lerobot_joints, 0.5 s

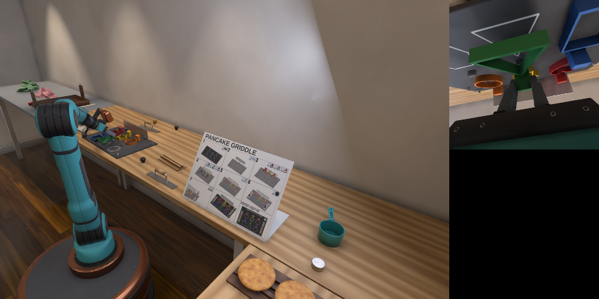R joints -57 -14 125 -50 56 87, 451 346 59, 72 -6 -69, 8 100 0, 25. Base. Camera -374 -1085 695, 74 52 -43, 58 -81 3
{"j1.pos": -57.5, "j2.pos": -14.4, "j3.pos": 125.2, "j4.pos": -50.4, "j5.pos": 56.1, "j6.pos": 86.9, "grip.pos": 23, "forward.pos": 0.0, "left.pos": 0.0, "turn_left.pos": 0.0}

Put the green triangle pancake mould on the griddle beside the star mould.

{"j1.pos": -57.5, "j2.pos": -14.3, "j3.pos": 126.1, "j4.pos": -51.2, "j5.pos": 55.2, "j6.pos": 88.2, "grip.pos": 14, "forward.pos": 0.0, "left.pos": 0.1, "turn_left.pos": 0.0}
